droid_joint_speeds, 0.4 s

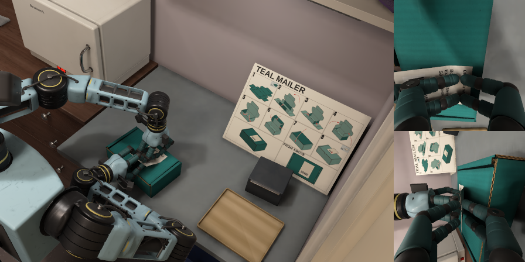R joints 41 32 -89 132 -30 -107 -94, 425 -84 101, 93 -15 -33, -33 4 -94, 1, tips 18 -7 126, 19 10 129, -19 17 130, -19 -6 125. L joints 89 -11 -101 51 -82 82 53, 493 -93 63, -4 0 -100, 99 -15 -4, 0, tips 18 9 108, 19 -8 108, -19 -7 108, -19 9 108. Torso joints 698. Base. Camera -191 -603 1139, 59 32 -74, 55 -83 9

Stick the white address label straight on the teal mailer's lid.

[0.00, 0.00, 0.00, 0.00, 0.01, 0.01, 0.00, 0.53, 0.003, -0.015, 0.006, 0.000, 0.018, 0.001, 0.000, 0.005, -0.001, 0.000, -0.029, 0.004, 0.00, 0.00, 0.00, -0.01, 0.00, 0.00, 0.00, 0.96, -0.001, 0.000, 0.003, 0.000, -0.003, 0.002, 0.000, -0.003, 0.000, 0.000, 0.003, 0.002, 0.000, 0.000, 0.000, 0.000]
